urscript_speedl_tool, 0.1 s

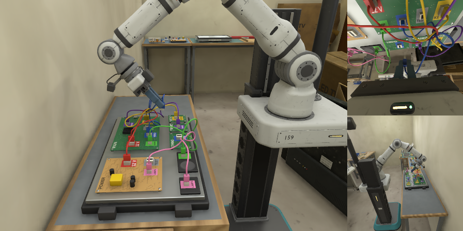R -47 304 782, 65 76 -1, 1 1 100, 9. Base. Camera 468, 0 41 91, 100 1 0

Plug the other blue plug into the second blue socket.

speedl(in_tool([-0.038, -0.068, 0.183, -0.05, -0.03, -0.05]), a=5)
rq_move(255)
set_base([0.000, 0.000, 0.00])
